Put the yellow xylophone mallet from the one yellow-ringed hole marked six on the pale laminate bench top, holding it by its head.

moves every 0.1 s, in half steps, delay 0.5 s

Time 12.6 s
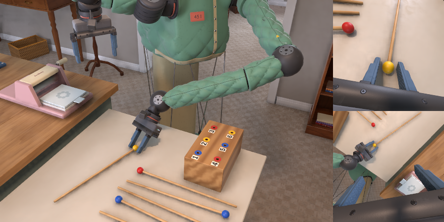C535 R442616491500600500410500456110e352564580 L466714489452572450428500570047e611633525

L510418513498500501500
L511404515
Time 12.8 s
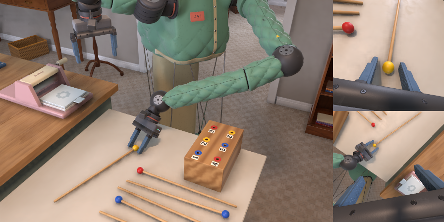C535 R442616490500600500410500456110e352564580 L466714489452572450428500570046e611633525

L513402513
L512412512
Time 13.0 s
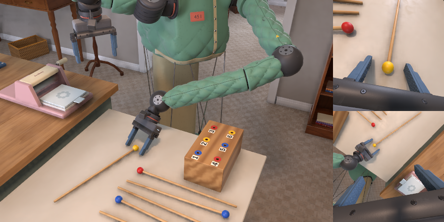C535 R442616490500600500410500456110e352564580 L465713490452572450428500570071e611633525

L509426511
L505450509
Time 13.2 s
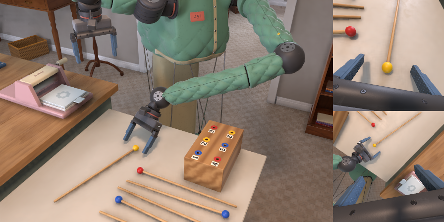C535 R442616490500600500410500456110e352564580 L466708490452572450428500569110e612629525

L503474505
hold
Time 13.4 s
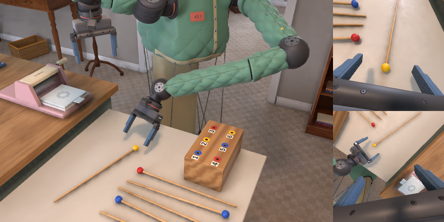C535 R442616490500600500410500456110e352564580 L467701491452572450428500570110e615623524

hold
hold
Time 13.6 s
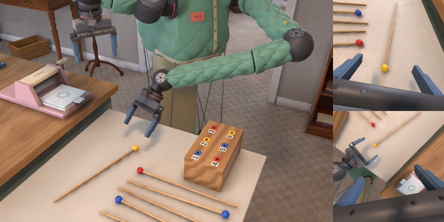C535 R442616491500600500410500456110e352564580 L469689493452572450428500569110e617616523

hold
hold
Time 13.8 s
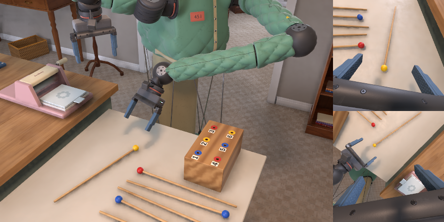C535 R442616491500600500410500456110e352564580 L469684493452572450428500569110e618612523

hold
hold
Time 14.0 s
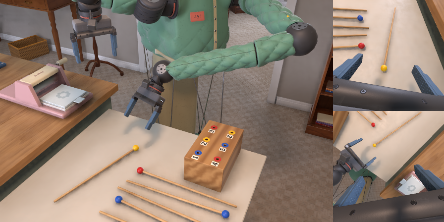C535 R442616490500600500410500456110e352564580 L469683493452572450428500570110e618611523

hold
hold
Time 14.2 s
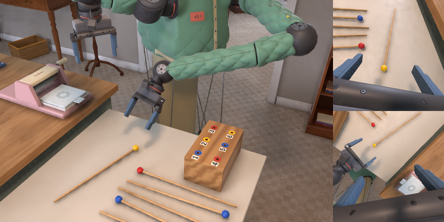C535 R442616490500600500410500456110e352564580 L469683493452572450428500570110e618611523

hold
hold
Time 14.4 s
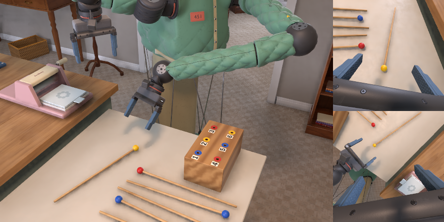C535 R442616490500600500410500456110e352564580 L469683493452572450428500570110e618611523

hold
hold
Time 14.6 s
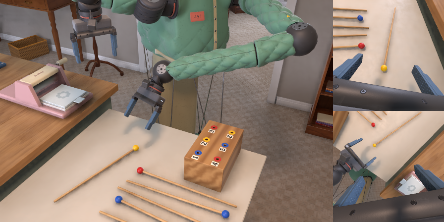C535 R442616490500600500410500456110e352564580 L469683493452572450428500570110e618611523

done
